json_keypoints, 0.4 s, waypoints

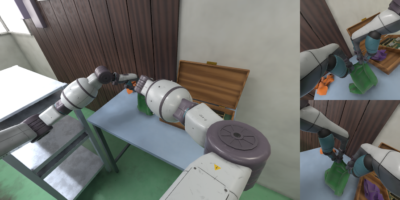R 893 132 1032, 23 25 -94, 93 24 29, 0, tips 17 54 152, 31 63 155, 6 71 152. L 893 201 1035, 23 -25 -94, -92 26 -30, 0, tips 17 -55 151, 31 -59 154, 6 -73 152. Base. Camera 289 -304 1554, 65 45 -61, 52 -85 -8
{"right": {"points": [865.8, 102.4, 1144.6, 883.7, 129.7, 1028.7, 902.2, 134.5, 1034.4], "thumb": [16.7, 53.7, 152.2], "index": [30.9, 63.4, 155.2], "middle": [6.3, 70.6, 151.6]}, "left": {"points": [865.1, 231.4, 1147.4, 883.9, 204.0, 1031.7, 902.3, 198.8, 1037.6], "thumb": [17.2, -55.3, 151.1], "index": [30.6, -59.2, 153.9], "middle": [6.4, -72.5, 152.2]}, "base": [0.0, 0.0, 0.000]}

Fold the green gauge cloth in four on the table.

{"right": {"points": [865.8, 102.6, 1145.1, 883.8, 129.8, 1029.2, 902.3, 134.7, 1034.9], "thumb": [26.1, 86.1, 136.2], "index": [27.9, 37.3, 142.9], "middle": [6.6, 66.4, 150.2]}, "left": {"points": [864.6, 232.1, 1148.0, 884.3, 204.0, 1032.6, 902.7, 199.0, 1038.7], "thumb": [25.6, -83.3, 137.7], "index": [28.3, -37.3, 142.5], "middle": [6.8, -65.7, 149.4]}, "base": [0.0, -0.4, 0.000]}
